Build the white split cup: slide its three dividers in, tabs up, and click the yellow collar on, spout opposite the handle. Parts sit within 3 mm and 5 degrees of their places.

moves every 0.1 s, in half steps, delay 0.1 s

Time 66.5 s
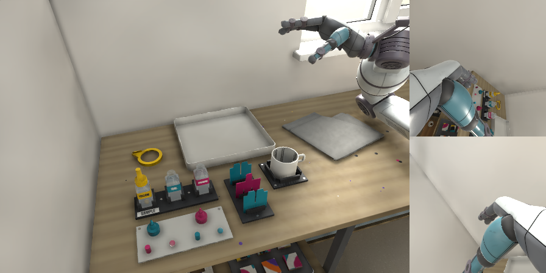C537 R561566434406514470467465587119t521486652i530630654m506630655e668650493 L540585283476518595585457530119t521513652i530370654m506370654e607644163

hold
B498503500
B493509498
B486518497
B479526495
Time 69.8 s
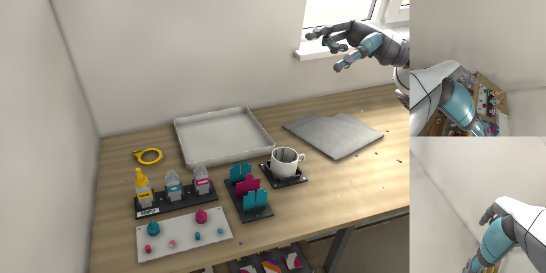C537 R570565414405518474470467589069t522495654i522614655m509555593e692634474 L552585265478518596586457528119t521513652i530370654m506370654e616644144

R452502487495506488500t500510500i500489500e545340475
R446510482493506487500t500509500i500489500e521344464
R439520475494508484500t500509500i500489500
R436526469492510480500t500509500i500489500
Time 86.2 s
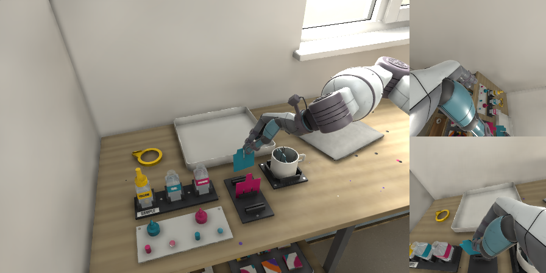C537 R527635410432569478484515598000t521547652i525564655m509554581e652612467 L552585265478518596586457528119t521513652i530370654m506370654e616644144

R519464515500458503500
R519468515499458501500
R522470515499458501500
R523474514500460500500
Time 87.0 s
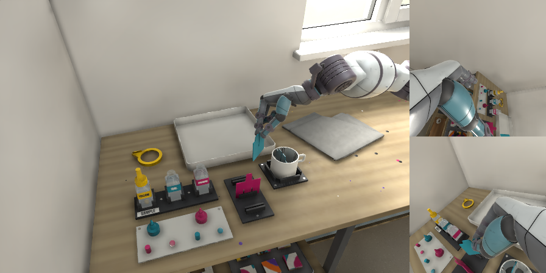C537 R537623414452569446434513574000t521547652i525564655m509555580e678620473 L552585265478518596586457528119t521513652i530370654m506370654e616644143

R535494520499458501500
R536498521499458501500
R537502520500460500500
R537502520500460500500
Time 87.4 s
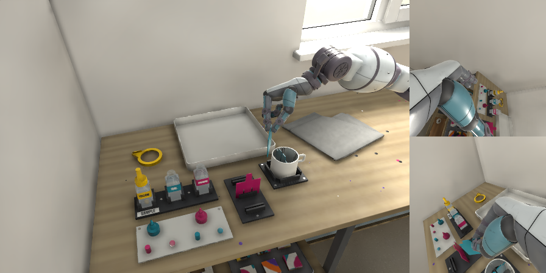C537 R545622417469568434416512553000t521547652i525564655m509555580e686623473 L552585265478518596586457528119t521513652i530370654m506370654e616644143

R537504520499460501500
R537506520499460501500
R536510519500460500500
R533512516500460500500
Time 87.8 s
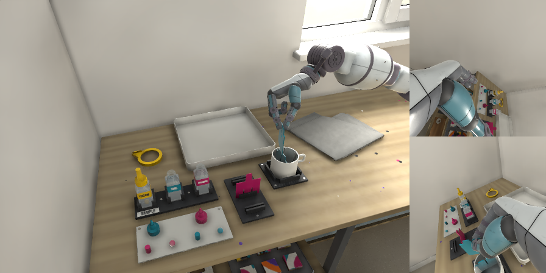C537 R553622421487568428405511528000t521547652i525564655m509555580e691626473 L552585265478518596586457528119t521513652i530370654m506370654e616644144

R529520514499462499500
R522524512497470500500
R514528509499478499500
R507524505500486500500
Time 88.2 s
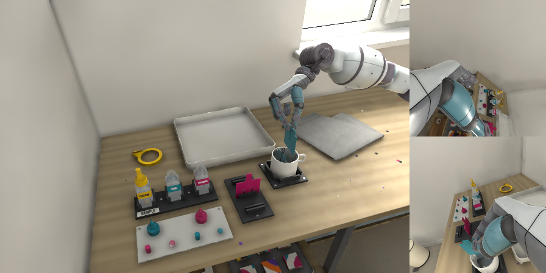C537 R559626423503568426401510505000t521547652i525564655m509555580e691627474 L552585265478518596586457528119t521513652i530370654m506370654e616644144

hold
R500504500500498500500
hold
hold
R500506497
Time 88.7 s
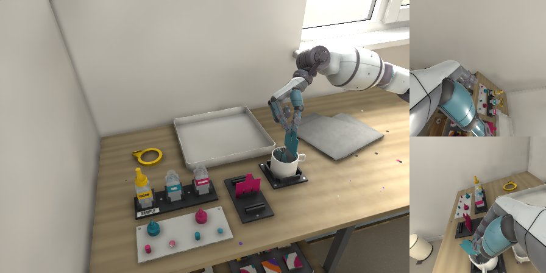C537 R560629423507568427401510501000t521547652i525564655m509555580e691627474 L552585265478518596586457528119t521513652i530370654m506370654e616644144

R500512497499498501500
R500516497
R500518500
R500524500
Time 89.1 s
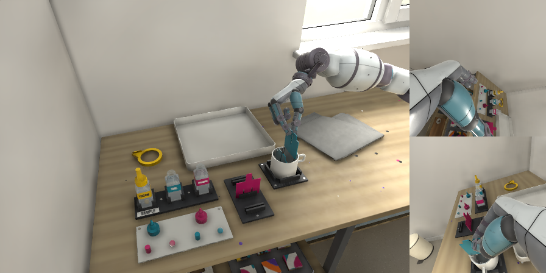C537 R560630423507567426400510500000t521547652i525564655m509555580e691627474 L552585265478518596586457528119t521513652i530370654m506370654e616644144

R500532500
R500544500
R501552501
R501556501
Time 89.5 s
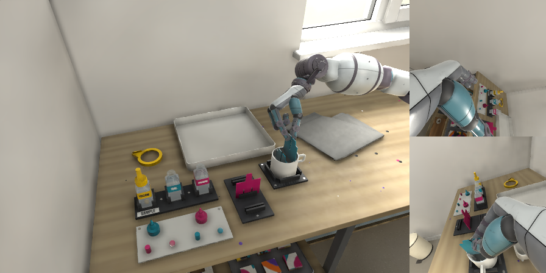C537 R560637423507567426400510500000t521547652i525564655m509555580e692628474 L552585265478518596586457528119t521513652i530370654m506370654e616644144

R500552500
R500542500
R500532500
R501516501
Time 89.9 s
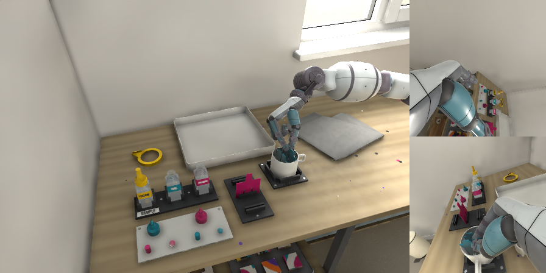C537 R560647423507567426400510500000t521547652i525564655m509555580e694630473 L552585265478518596586457528119t521513652i530370654m506370654e616644144

hold
R500500500
hold
hold
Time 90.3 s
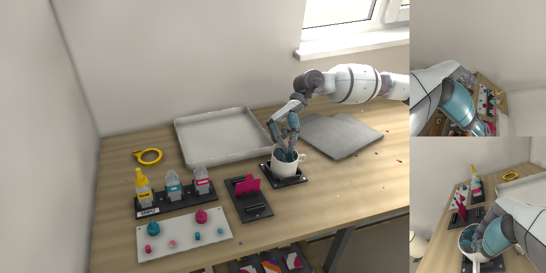C537 R560649423507567426400510500000t521547652i525564655m509555580e695630473 L552585265478518596586457528119t521513652i530370654m506370654e616644144

R500502500t502509498i502491497m500500499
Rt500503499i500497499m500500499
Rt500499500i500501500m500500501
Rm500500501
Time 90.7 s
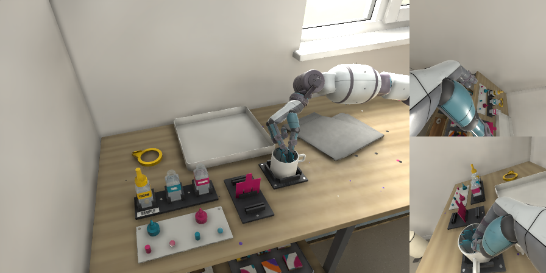C537 R560649423507567426400510500000t521546653i525565655m509555579e695630473 L552585265478518596586457528119t521513652i530370654m506370654e616644144

Rt500499500i500501500
hold
Rt500499500i500501500
R503488500500502500500t500498499i499502499
R506464500500506500500t500494500i499508499m500499503
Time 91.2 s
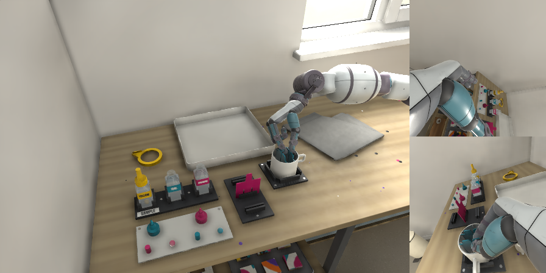C537 R560649423507567426400510500000t521544653i525566655m509555580e695630473 L552585265478518596586457528119t521513652i530370654m506370654e616644144

R503454494500514500500t500490501i498513500m500499507
R495464483501526501500t500488501i498515501m500500504
R490478474501534501500t500491501m500500508
R487484471501538501500t500495500i499506500m500500507
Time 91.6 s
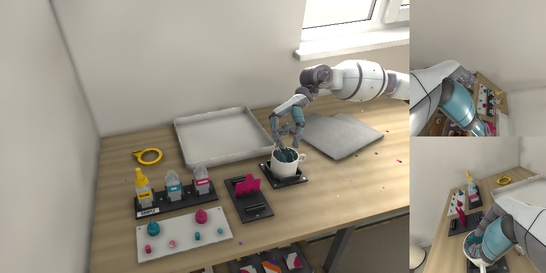C537 R559642421497568426401510513013t521534653i523580655m509555585e697631473 L552585265478518596586457528119t521513652i530370654m506370654e616644144

R486484472501540501500t501499500
R486484472501540501500t500501500
R486486470500540503500
R486488470500540503500
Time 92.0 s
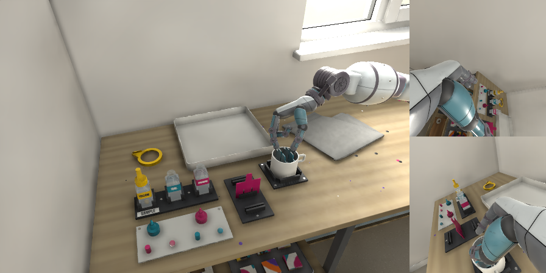C537 R556639416477568430408509539017t521532653i523584655m509554592e700632473 L552585265478518596586457528119t521513652i530370654m506370654e616644144

R486490470501540501500m499500501
R484490468501540501500
R483490467501540501500
R483492467501540501500
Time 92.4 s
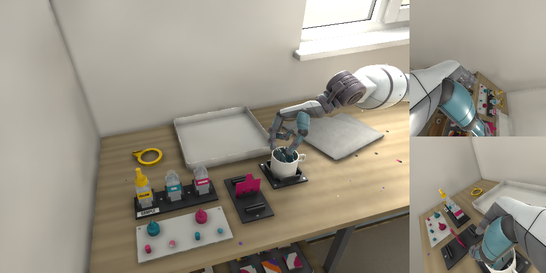C537 R552637410459568440422508562016t521532653i523584655m508554593e697630473 L552585265478518596586457528119t521513652i530370654m506370654e616644144

R482494468501540501500
R482496468501540501500
R482498468501540499500
R482498465501540499500e408460492
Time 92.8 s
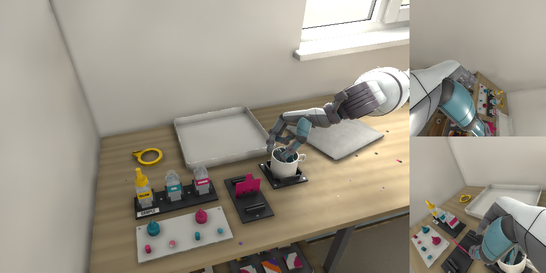C537 R548636405445568452439507579016t521532653i523584655m508554593e687625473 L552585265478518596586457528119t521513652i530370654m506370654e616644144

R480500464503540500500
R479502465503540500500
R479502465503540500500
R476504465501540499500
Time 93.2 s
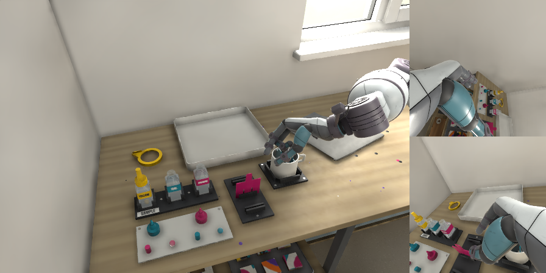C537 R543636399432568471466506594016t521532653i523584655m508554593e669616471 L552585266478518596586457528119t521513652i530370654m506370654e616644144

R476506465501538499500
R474508469501536499500
R478510476501530499500
R479512484501524499500
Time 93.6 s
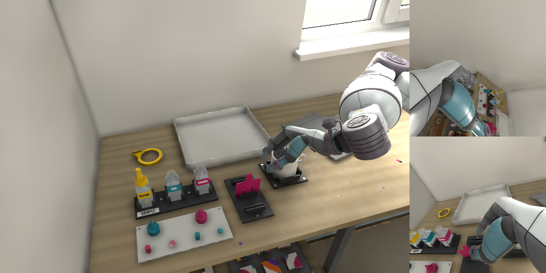C537 R538636393427568490491506599016t521532653i523584655m508554593e647607464 L552585265478518596586457528119t521513652i530370654m506370654e616644144

R486512491501516499500e451496477
hold
hold
hold
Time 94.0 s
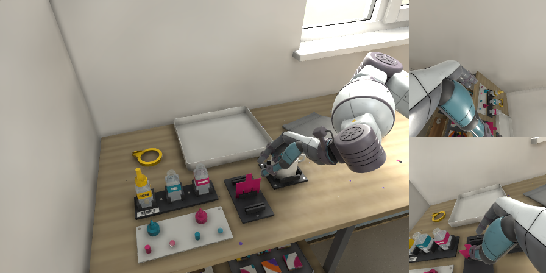C537 R536638392427568497500505600016t521532653i523584655m508554593e637605459 L552586265478518596586457528119t521513652i530370654m506370654e616644144

R500500500
hold
hold
hold
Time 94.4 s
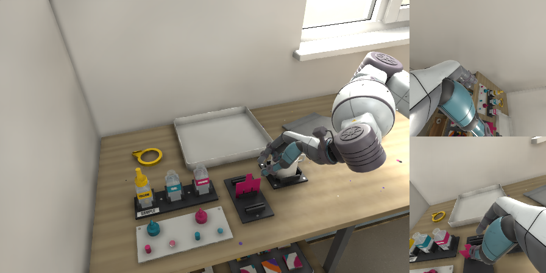C537 R536638392427568497500505600016t521532653i523584655m508554593e637605459 L552585265478518596586457528119t521513652i530370654m506370654e616644144

R499502501
hold
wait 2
R490506498t500502500i500499500
R482516498t500505500i500496500
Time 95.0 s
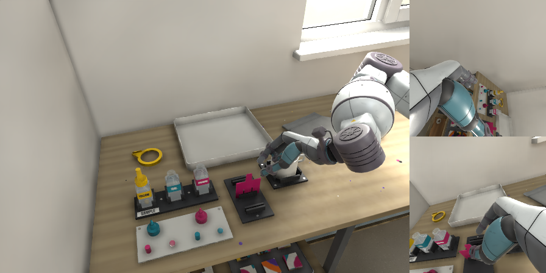C537 R535638392427568497500505600016t521532653i523584655m508554593e637605460 L552585265478518596586457528119t521513652i530370654m506370654e616644144

R473526497t500505500
R470528497t500505500i501495500
R470526497t500505500i501495500
R473524497t500504500i501495500
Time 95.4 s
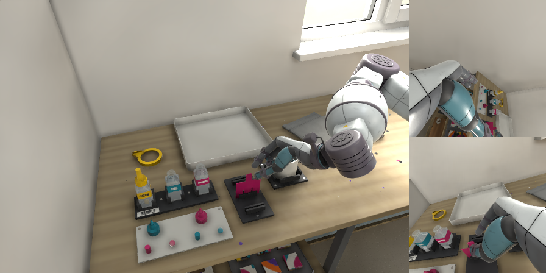C537 R531643392427568497500505600009t521537653i523581655m508554593e633606458 L552585265478518596586457528119t521513652i530370654m506370654e616644144

R480518499t500505500i500496500
R487512498t500505500i500496500
R494506500t500505500i500496500
Rt500505500i501495500
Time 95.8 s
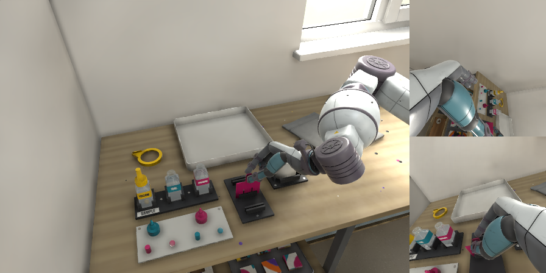C537 R526647391427568497500505600001t522543653i524575655m508554593e631607457 L552585265478518596586457528119t521513652i530370654m506370654e616644144

R500500500t500505500i501495500
Rt500505500i501495500
Rt499504500i500495500
Rt500501500i500498500
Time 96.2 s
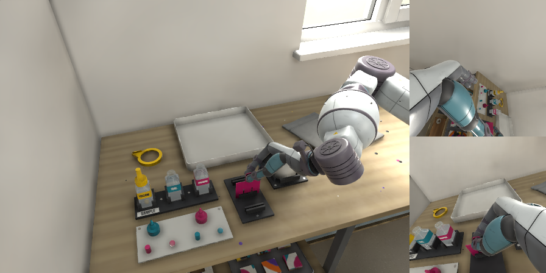C537 R526647391427568497500505600000t522548654i525570655m508554593e630607457 L552585265478518596586457528119t521513652i530370654m506370654e616644144

Rt501506498i501495498m500500499
Rt501511496i502490496m501499496
Rt501515494i502487494
R500488500t501513495i502487495m500500496
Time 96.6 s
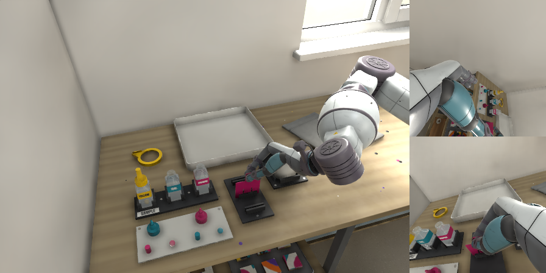C537 R526647391427568497500505600000t522550654i525568655m508554592e630607457 L552585265478518596586457528119t521513652i530370654m506370654e616644144

R500468500t501514495i502486495m500500496
R500450500m500500496
R501442501m500500496
R507434507e515482505
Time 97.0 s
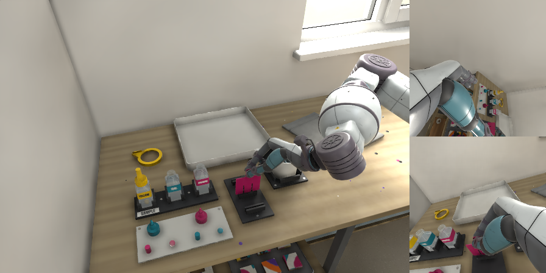C537 R526642391427568497500505600000t521551653i525568655m509554586e631605457 L552585265478518596586457528119t521513652i530370654m506370654e616644144

R518424516499500499500m500500496e526486511
R531416528497500500500
R544414539497500500500t502514495m500500496
R559426549497500500500
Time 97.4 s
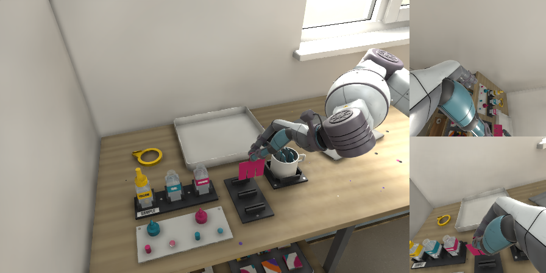C537 R529627394427568496500506600000t521551653i525568655m509554582e636601458 L552586265478518596586457528119t521513652i530370654m506370654e616644144

R571446560496500498500m500501498
R578472567496502498500
R582492572
R578508567497502500500
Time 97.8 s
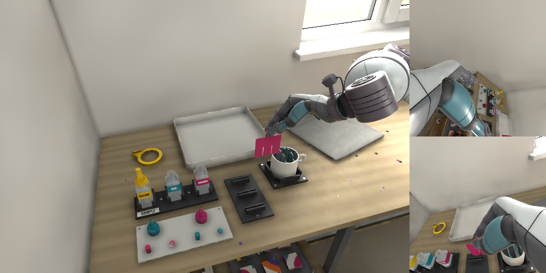C537 R543615405427569494500509600000t521551653i525568655m509555579e653602465 L552585265478518596586457528119t521513652i530370654m506370654e616644144

R571520560
R553528543497500497500
R533534527
R514528512
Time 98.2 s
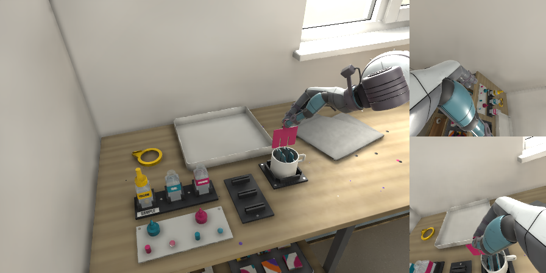C537 R557618416427568494501510600000t521551653i525568655m509555579e672611471 L552585265478518596586457528119t521513652i530370654m506370654e616644144

hold
hold
hold
R500500500
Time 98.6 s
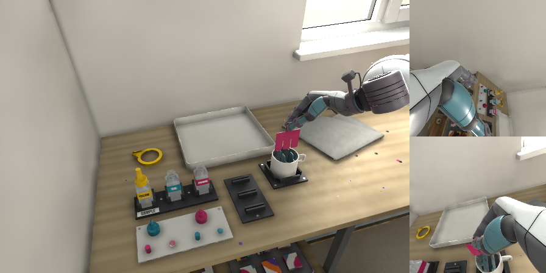C537 R559622418428569493501510599000t521551653i525568655m509555579e675614472 L552585265478518596586457528119t521513652i530370654m506370654e616644144

R500502500
R500506497501498501500
R502510496504496502500
R503516497
